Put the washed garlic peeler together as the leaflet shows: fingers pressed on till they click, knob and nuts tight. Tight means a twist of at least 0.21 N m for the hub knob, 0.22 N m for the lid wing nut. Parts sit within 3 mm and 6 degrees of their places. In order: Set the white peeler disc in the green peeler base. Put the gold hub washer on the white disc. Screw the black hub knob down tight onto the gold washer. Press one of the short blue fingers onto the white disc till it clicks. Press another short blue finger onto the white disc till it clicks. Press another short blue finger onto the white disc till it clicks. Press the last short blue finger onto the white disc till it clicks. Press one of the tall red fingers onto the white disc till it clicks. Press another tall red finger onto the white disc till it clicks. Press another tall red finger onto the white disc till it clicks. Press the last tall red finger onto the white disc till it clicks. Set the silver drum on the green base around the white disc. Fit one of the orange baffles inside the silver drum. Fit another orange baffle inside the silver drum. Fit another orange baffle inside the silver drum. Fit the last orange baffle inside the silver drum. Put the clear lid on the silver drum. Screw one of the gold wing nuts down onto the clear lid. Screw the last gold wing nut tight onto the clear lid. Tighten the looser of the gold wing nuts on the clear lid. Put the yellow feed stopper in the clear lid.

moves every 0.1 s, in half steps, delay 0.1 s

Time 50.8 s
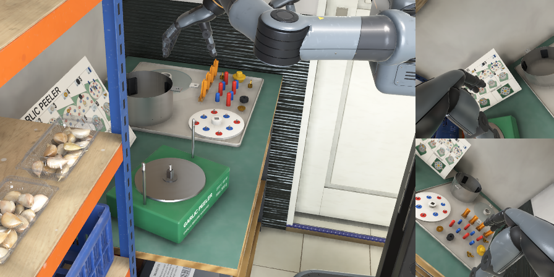C532 R563669694500600500401500512096t517487622i529606624m506607625r482607621e626548667 L492645589500600501599500488096t517513622i529394623m506393625r482393621e537598497

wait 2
Rr501490501
Rr504458495
Rr505437468
Rr503451449
Rr501479456
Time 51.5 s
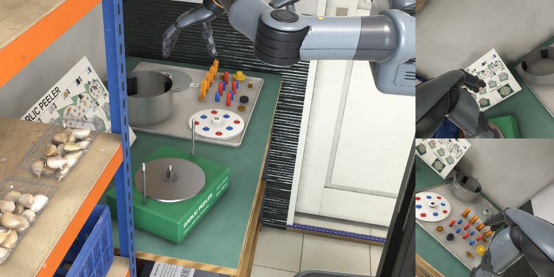C532 R563669694500600500401500512096t517487622i529606624m506607625r486561613e626548667 L492645589500600501599500488096t517513622i529394623m506393625r482393621e537598497

Rr500497478
Rr500500492
Rr500500497
L504496482500498500500
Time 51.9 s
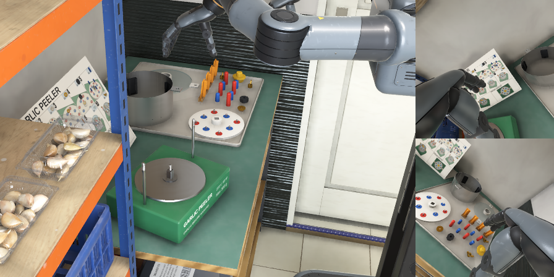C532 R563669694500600500401500512096t517487622i529606624m506607625r487540568e626548667 L492645589500600501599500488096t517513622i529394623m506393625r482393621e537598497

L510488457500494500500
L516480430500490500500
L520474408500488500500
L522472398500488498500
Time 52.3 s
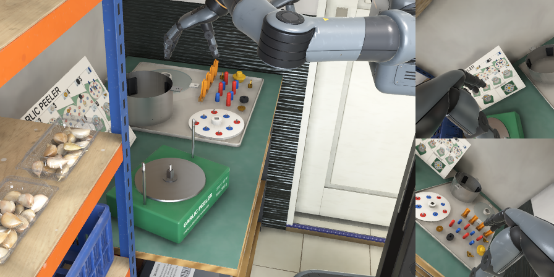C532 R563670694500600500401500512096t517487622i529606624m506607625r487540567e626548667 L494642580499600501600501492096t517513622i529394623m506393625r482393621e539596490

L521472396500488498500
L521472396498488500500
L522472398498486500500
L523476397498486498500
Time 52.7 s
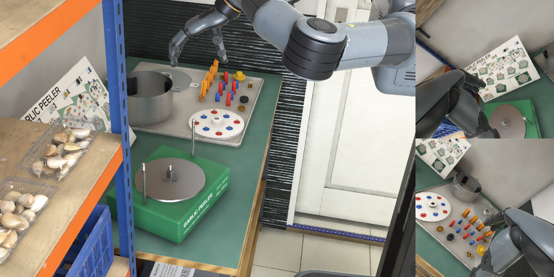C532 R563669694500600500401500512096t517487622i529606624m506607625r487540567e626548667 L498636558499600501600501501096t517513622i529394623m506393625r482393621e549592471

L521478394498486498500
L521480394500486498500
L523484395500486498500
L523488395498486500500
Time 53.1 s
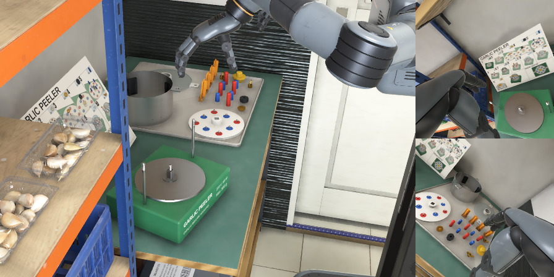C532 R563669694500600500401500512096t517487622i529606624m506607625r487540567e626548667 L504631532499600501599500514096t517513622i529394623m506393625r482393621e572586453

L523492395498486500500
L521494394500486498500
L521496394500486498500
L523498395500488500500
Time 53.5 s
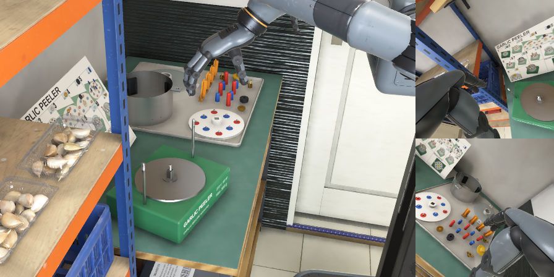C532 R563669694500600500401500512096t517487622i529606624m506607625r487540567e626548667 L509629508500600501597500524096t517513622i529394623m506393625r482393621e596578446

L523502395500486500500
L521502394500486500500
L521502394498486500500e579480515
L518502408498488500500
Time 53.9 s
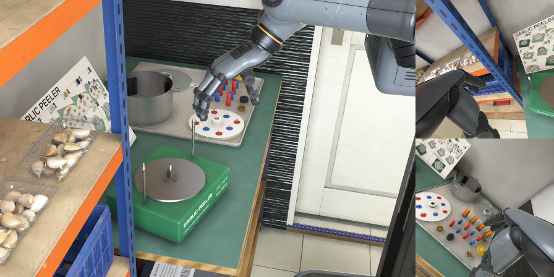C532 R563669694500600500401500512096t517487622i529606624m506607625r487540567e626548667 L513630488499600501595501532096t517513622i529394623m506393625r482393621e613572448

L514502429500490498500
L510502457500494498500
L504500482
hold
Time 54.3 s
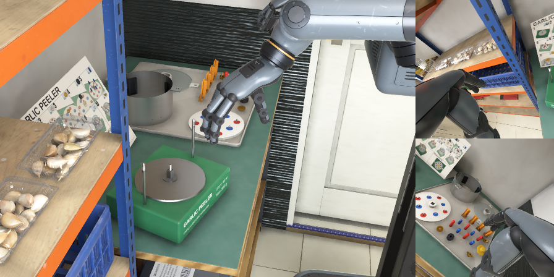C532 R563669694500600500401500512096t517487622i529606624m506607625r487540567e626548667 L517630472500600501592500539096t517513622i529394623m506393625r482393621e623570451

hold
hold
B504500506
B513500521
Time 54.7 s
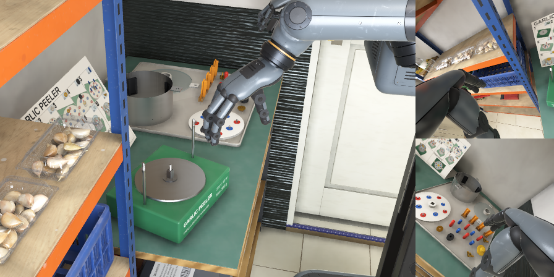C532 R563669694500600500401500512096t517487622i529606624m506607625r487540567e626548667 L517630472500600501592500539096t517513622i529394623m506393625r482393621e623570451

R496500499 B524501540
R488502497 L490504498 B532502554
B535502558
B533502552
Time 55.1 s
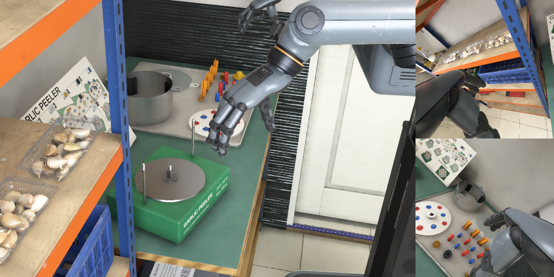C532 R541669686499600500400499501096t517487622i529606624m506607625r487540567e606548667 L519629461499600500587500549096t517513622i529394623m506393625r482393621e626570451

B526501539
B515500521
R513496505
R513498507 L511494507
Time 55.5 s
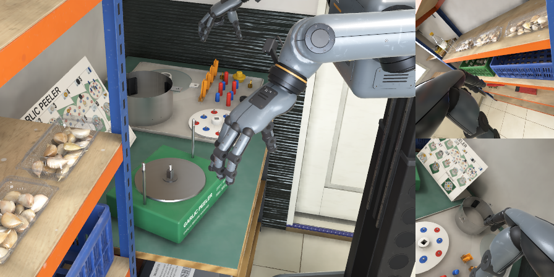C532 R513669673500600501401500489096t517487622i529606623m506607625r487540567e582548662 L520631446500600501581499559096t517513622i529394623m506393625r482393621e629570451

hold
L498500502
hold
hold
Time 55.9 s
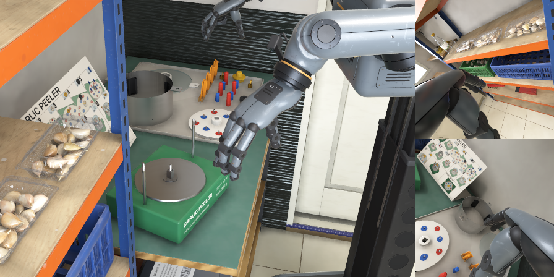C532 R516669674500600500401500489096t517487622i529606623m506607625r487540567e583548663 L521630448499600500581500559096t517513622i529394623m506393625r482393621e629570451

hold
hold
hold
hold
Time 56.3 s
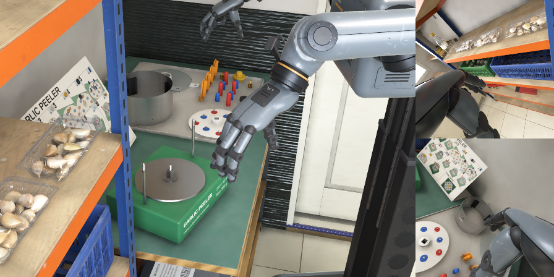C532 R515669674500600500401500489096t517487622i529606623m506607625r487540567e583548663 L520630447500600501581500559096t517513622i529394623m506393625r482393621e628570451

R498506500 L498506500
R498518498e500518500 L498520498e500518500
R500532500e501534496 L500534500e500536500
R500540500e501542496 L500540500e500544500
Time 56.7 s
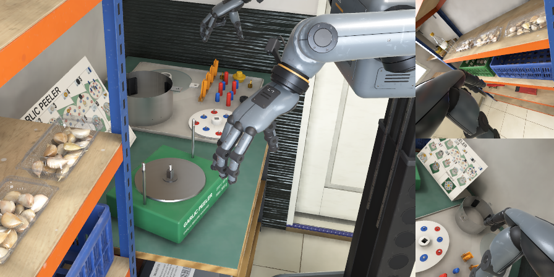C532 R515672674500600500401500489096t517487622i529606623m506607625r487540567e583552663 L520633447500600501581500559096t517513622i529394623m506393625r482393621e629574451

R500536500e500538498 L500536500e500540500
R500526500e500526498 L500526500e500528500
hold
hold
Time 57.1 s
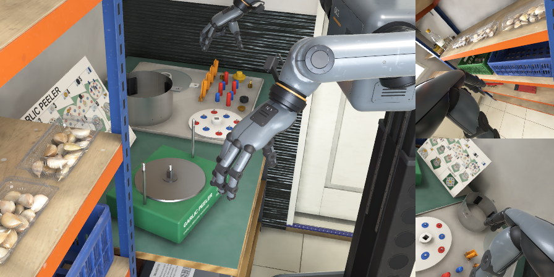C532 R515679674500600500401500489096t517487622i529606623m506607625r487540567e583558662 L520640447500600501581500559096t517513622i529394623m506393625r482393621e629580451

hold
hold
hold
R496518483500498500500t500504501i500497501m500496500
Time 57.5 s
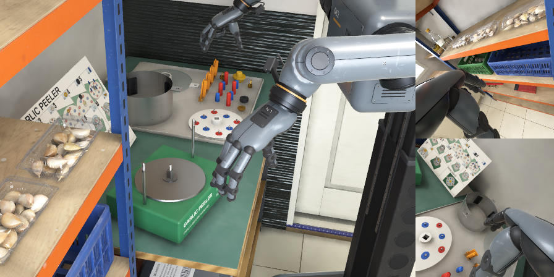C532 R515679674500600500401500489096t517487622i529606623m506607625r487540567e583558663 L520640447500600501581500559096t517513622i529394623m506393625r482393621e629579451

R492540463500496500500t500509502i499491501m500491500
R488560444500492500500t500510501i499489501m500488500
R487576430500490500500t500512501i499488500m500488500
R491582422500492500500t500512500i499489500m500488500
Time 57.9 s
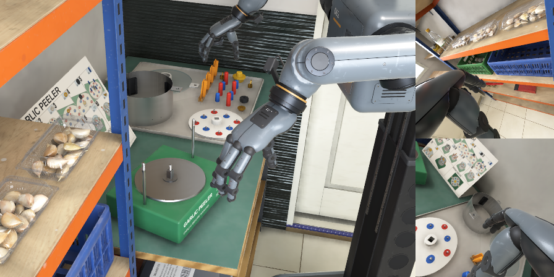C532 R513689664500600500401500485082t517497624i528595625m506596625r487540567e580568673 L520640447500600501581500559096t517513622i529394623m506393625r482393621e629579451

R495582421500492500500t500511500i499489500m500488500
R497580421500492502500i500496500m500494500
R498576428500492502500t500509500i500496500m500496500r500500499
R499562451t500501500i500498500m500498500r500501500
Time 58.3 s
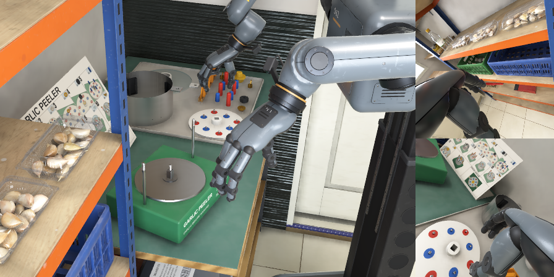C532 R512706649500600500402500480059t517509624i527584625m506584625r487540567e579586684 L520640447500600501581500559096t517513622i529394623m506393625r482393621e629579451

R499546475500498500500t500501500i500499500r500500501
R500526490t501514498i499492499m500492498r500500499
R500512498t500501500i500498500m500498500r500499500
Rt500506500i500496500m500496500r500500499
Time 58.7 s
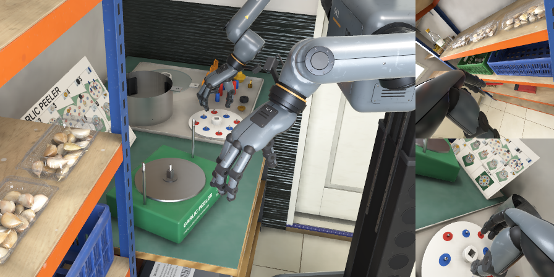C532 R512716642500600500403500477049t517515624i527581625m506580624r487540567e580604690 L520640447500600501581500559096t517513622i529394623m506393625r482393621e629579451

R500500500t499494500i500502500m500502501r500500501
hold
hold
R500516498
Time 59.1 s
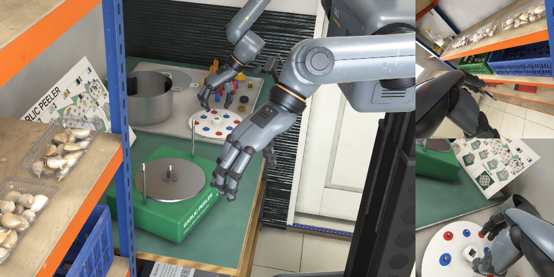C532 R512717642500600500403500477049t517514623i527580624m506580625r487540567e580604690 L520640447500600501581500559096t517513622i529394623m506393625r482393621e629579451

R500532498
R500538500
R502538500
R502536500
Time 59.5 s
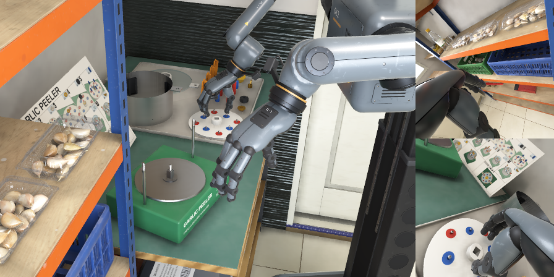C532 R512723642500600500403500477050t517513623i527580624m506580625r487540567e581613691 L520640447500600501581500559096t517513622i529394623m506393625r482393621e629579451

R500528498
R500516500
hold
R500500500
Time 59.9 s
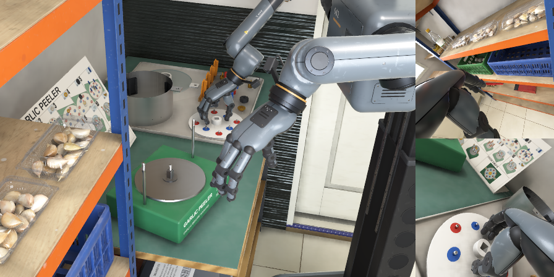C532 R513728642500600500403500477050t517513623i527580624m506580625r487540567e582617691 L520640447500600501581500559096t517513622i529394623m506393625r482393621e629579451

hold
Rt500504500i500497500m500497500
Rt500506500i500495500m500495500
Rm500495500
Rt500504500i500495500m500495500
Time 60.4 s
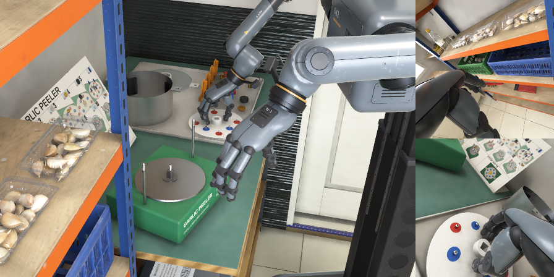C532 R513728642500600500403500477043t517517623i526577624m506576625r487540567e582617691 L520640447500600501581500559096t517513622i529394623m506393625r482393621e629579451

Rt500504500i500496500m500495500
Ri500496500m500495500
Rt500503500i500496500m500495500
Rt500503500i500496500m500495500
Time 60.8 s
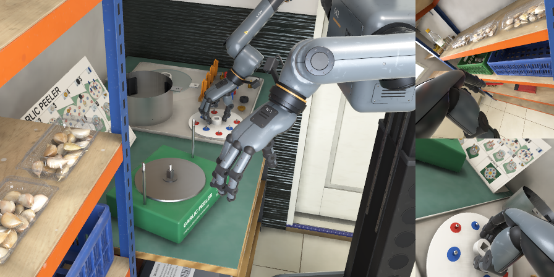C532 R513728642500600500403500477032t517522623i526571624m506569625r487540567e582617691 L520640447500600501581500559096t517513622i529394623m506393625r482393621e629579451

Rt500503500i500496500m500495500
Rt500499500i500496500m500500499
Ri500496500m500501499
Rt501506500i500498500m500496499
Rt502519496i499492498m500489497r500500497
Rt502521495i499491497m500489497
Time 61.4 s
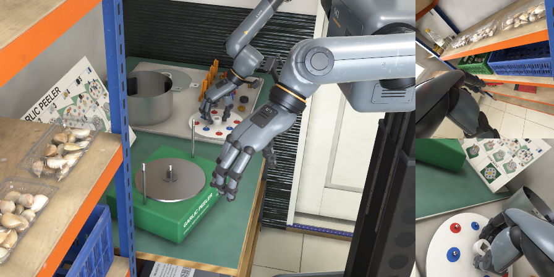C532 R512728642500600500403500477028t517523624i525567625m506567624r487540567e582617691 L520640447500600501581500559096t517513622i529394623m506393625r482393621e629579451

R500496500t502523493i499489496m500488495r500500497
R497474497t502524492i499489496m500487495r500500497
R490448490t502526492i499488496r500500497
R467434466500504502500t503529490i499486496m500485494r500500497
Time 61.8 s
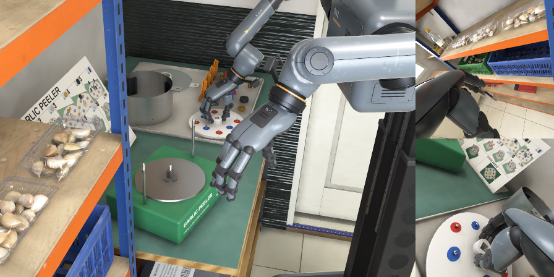C532 R512726642500600500403500478025t517524623i525566624m506567624r487540563e581615691 L520640447500600501581500559096t517513622i529394623m506393625r482393621e629579451

R443428442500508500500t503532488i499485495m500483493r500500497
R430430429500508500500t504534487i499484494m500482492
R427436424500508500500r500501497
R427438424500510500500
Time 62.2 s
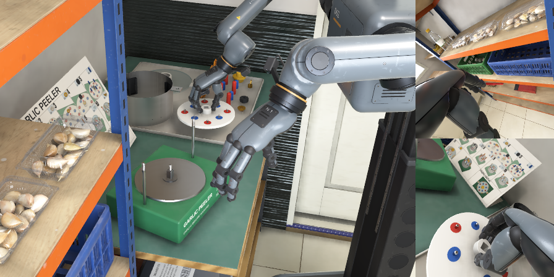C532 R502712631500600500402500482025t516525623i525566624m506567624r487540559e577615690 L520640447500600501581500559096t517513622i529394623m506393625r482393621e629579451

R427436424500510500500
R427436424500510502500i499484495r500501499
R429438421500510502500
R432442417500510502500
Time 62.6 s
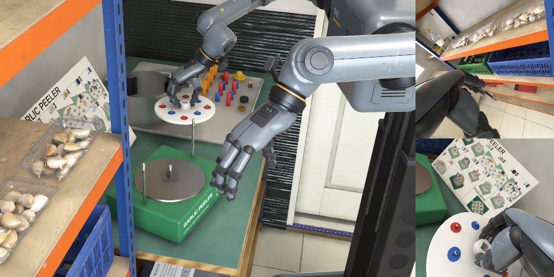C532 R485699615500600500401500490025t516525623i525566624m506567624r487541557e564629685 L520640447500600500581500559096t517513622i529394623m506393625r482393621e629579451

R436446412500512500500
R439450407500514500500
R442454403500514502500e413530411
R451458397500516502500e419522402
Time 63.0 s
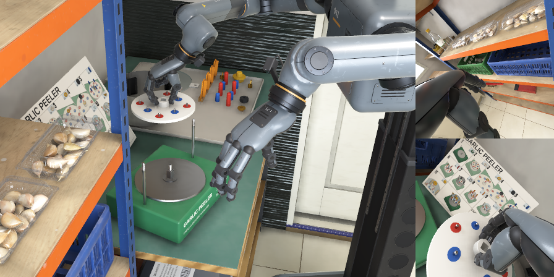C532 R469686592501600500400501501025t516525623i525566624m506567624r487542557e540641666 L520640447500600500581500559096t517513622i529394623m506393625r482393621e629579451

R465466392502518502500e425512395
R482478385502522502500
R504492382500524500500e439482394
R530516394500522502500e450462413
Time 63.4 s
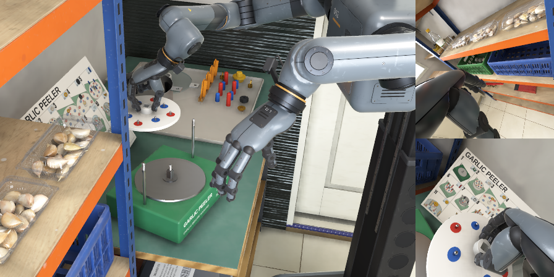C532 R463680571501600500401501514025t516525623i525566624m506567624r487542557e528642648 L520640447500600500581500559096t517513622i529394623m506393625r482393621e629579451

R553538409500520502500e461456428
R568552425500520500500e470460432
R570552436500518500500e478466434
R553546456500514500500e489486448 L502498502
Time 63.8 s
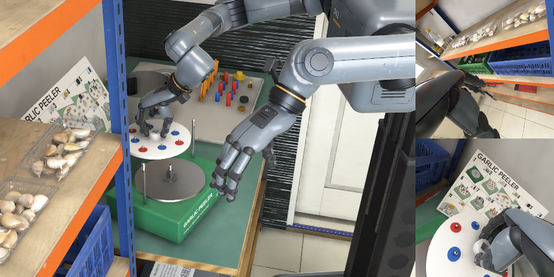C532 R473688550500600500404500530025t516525623i525566624m506567624r487542557e519634630 L520640447500600501581500559096t517513622i529394623m506393625r482393621e629580451

R533534472498508500500e495496466
R515518487e496492481
R504506499e497488495
R500500502500500500500
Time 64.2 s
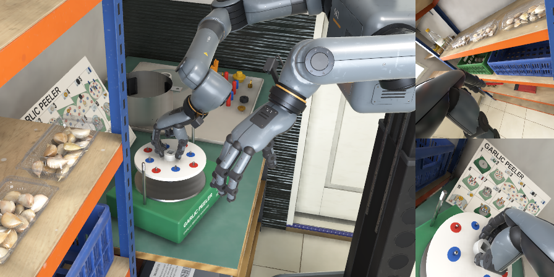C532 R481696543500600500407500536025t516525623i525566624m506567624r487542557e518631621 L520640447500600501581500559096t517513622i529394623m506393625r482393621e629580451

hold
hold
hold
R500512498502502500500
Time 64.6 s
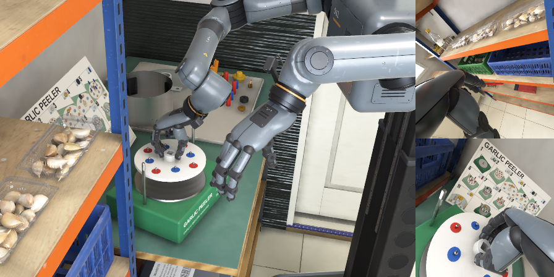C532 R481696543500600500407500536025t516525623i525566624m506567624r487542557e517631621 L520640447500600501581500559096t517513622i529394623m506393625r482393621e629579451

R499526496502504498500
R501530496502504498500
R500526498
R500518500
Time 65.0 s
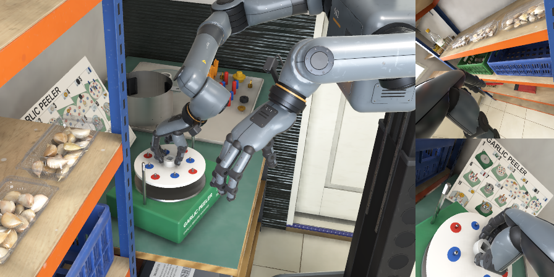C532 R480701542501600501408500538025t516525623i525566624m506567624r487542557e518633618 L520640447500600501581500559096t517513622i529394623m506393625r482393621e629579451

R502510500
R502506500
R500504500
R500502500
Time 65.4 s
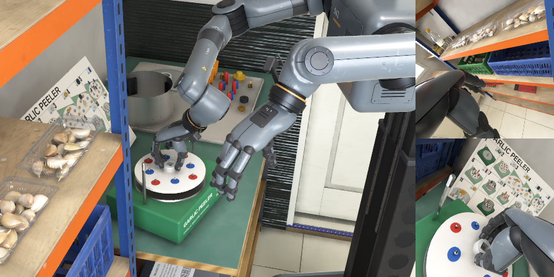C532 R480705542501600502408500539025t516525623i525566624m506567624r487542557e518634617 L520640447500600501581500559096t517513622i529394623m506393625r482393621e629579451

hold
hold
hold
R500506500
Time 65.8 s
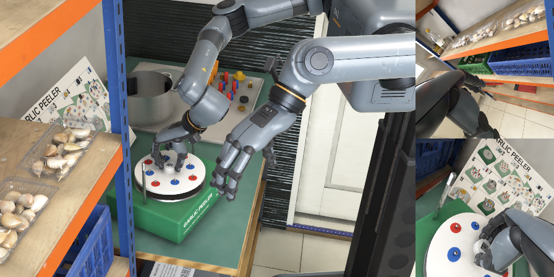C532 R480705542501600502408500539025t516525623i525566624m506567624r487542557e518634617 L520640447500600501581500559096t517513622i529394623m506393625r482393621e629579451

R500516500
R502518500
R500514500
R500510500
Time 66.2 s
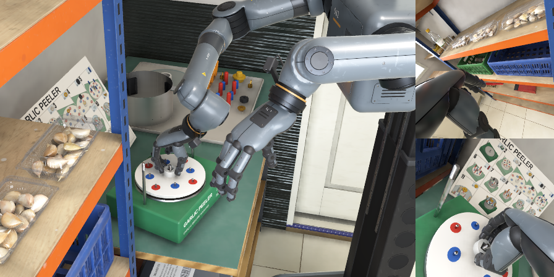C532 R480709542501600502408500538025t516525623i525566624m506567624r487542557e519636617 L520640447500600501581500559096t517513622i529394623m506393625r482393621e629579451

R500506500
hold
R500504500500500500500
hold
hold
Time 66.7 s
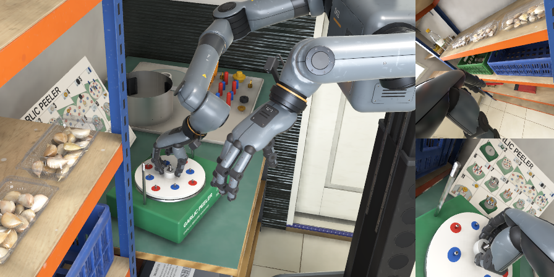C532 R480709542500600502408499539025t516525623i525566624m506567624r487542557e519636616 L521640447500600501581500559096t517513622i529394623m506393625r482393621e629579451

R500506500t504525492i499488497m500485494r500501500
Rt501509498i500496499m500495498
Rt500499500i500501500m500501500r500499500
Rt500499500i500501500m500501500r500499500
Rt500499500i500502500m500502500
Rt500499500i500502500m500502500
R502502500t500495500i501506500m500505500r500500502
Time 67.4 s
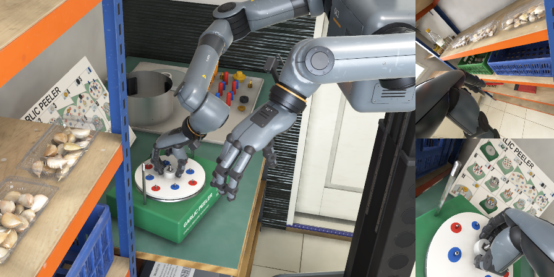C532 R480710542500600501408500539030t516522623i525568624m506569625r487542557e519636616 L520640447500600501581500559096t517513622i529394623m506393625r482393621e629579451

Rt501489500i501513500m500511500r500499505
Rt501488500i501513500r500499505
Rt501490500i501510500r500499506
Rt501494500i501506500r500499505
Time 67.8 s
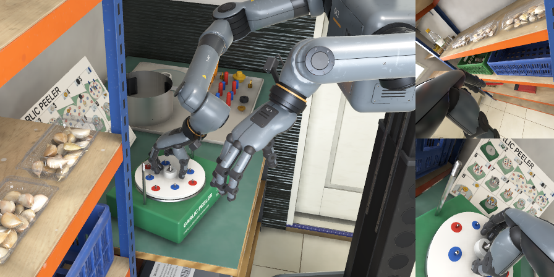C532 R480710542500600501408500539051t517512623i527580624m506580625r487541562e519636616 L520640447500600501581500559096t517513622i529394623m506393625r482393621e629579451

Rr500500504
Rt500499500
Rt500503500i500500501
R500496500t500510500i500496500m500497499r500500499
R500478500t500518499i499491500m500493499r500500497
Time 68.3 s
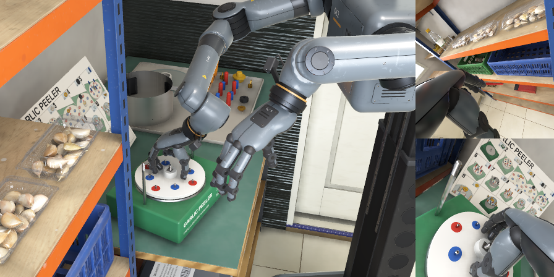C532 R481710542500600502408500539057t517509623i527584625m506580624r487540566e519636616 L520640447500600501581500559096t517513622i529394623m506393625r482393621e629579451

R500458500t501523497i499488499m500490498
R500450502t500495500i500501500m500503501r500500502
R500454500
R500472500
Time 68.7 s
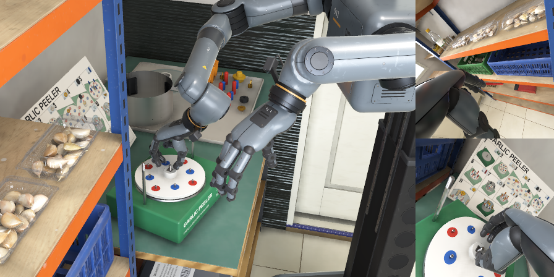C532 R481701542500600501408500539038t517522623i526577625m506576624r487540565e517631618 L520640447500600501581500559096t517513622i529394623m506393625r482393621e629579451

hold
hold
R493474523492508498500t500504500i500497500m500497500e501498533
R489444551481520494500t500505500i500495500m500495500
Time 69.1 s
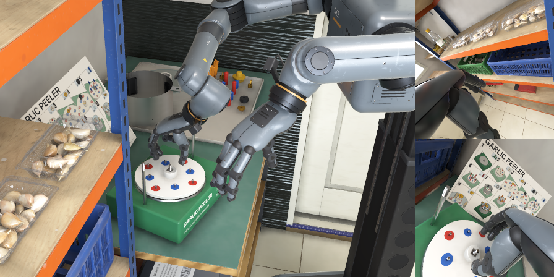C532 R480699542500600502408500539051t517513623i527581625m506580625r487540567e517631618 L520640447500600501581500559096t517513622i529394623m506393625r482393621e629579451

R489424586465534490500t500501500i500499500m500499500
R498416610452548485500t500508499i500497499m500497499r500500499
R514426620445558480500t500501500i500498500m500499500r500499500
R531444618442562477500t500505500i500497500m500496500r500500499e579512644
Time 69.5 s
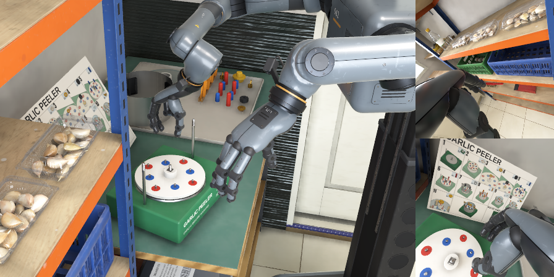C532 R479684558504597476420518558043t517518623i526577624m506577624r487540567e521628641 L520640447500600501581500559096t517513622i529394623m506393625r482393621e629579451

R545462602442564477500t501512499i499493500m500493499r500500497e594514631
R550476587442564475500t500498500i500500501m500501500r500500501
R547484566442564475500i500502500r500500501
R541486548442564473500m500504501
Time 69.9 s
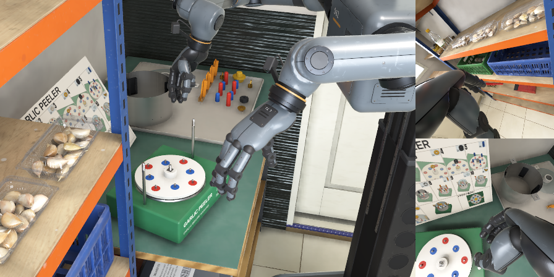C532 R487673579497577436459558571029t518526623i526572625m506571624r487540565e540629670 L520640447500600501581500559096t517513622i529394623m506393625r482393621e629580451

R535486534443564471500
R533486526441562469500t500499501
R529484519439558468500
R525480516438556466500
